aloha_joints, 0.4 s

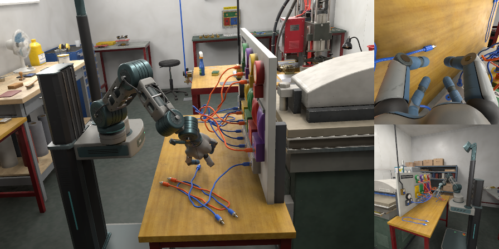R joints 77 -38 42 103 -54 41 -35, 473 -184 883, 16 65 -74, 81 34 47, 50, tips 0 -35 158, 35 0 158, 0 35 157, -35 0 157. Torso joints 582. Base. Camera 522 -1462 1522, -8 93 -36, 100 6 -7
[1.337, -0.656, 0.730, 1.796, -0.938, 0.722, -0.611, 0.31, 0.000, -0.035, 0.158, 0.035, 0.000, 0.158, 0.000, 0.035, 0.157, -0.035, 0.000, 0.157, 0.582, 0.000, 0.000, 0.000]

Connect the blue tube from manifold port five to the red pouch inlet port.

[1.345, -0.670, 0.734, 1.824, -0.952, 0.712, -0.635, 0.25, 0.000, -0.030, 0.158, 0.030, 0.000, 0.158, 0.000, 0.030, 0.157, -0.030, 0.000, 0.157, 0.582, 0.000, 0.000, 0.000]
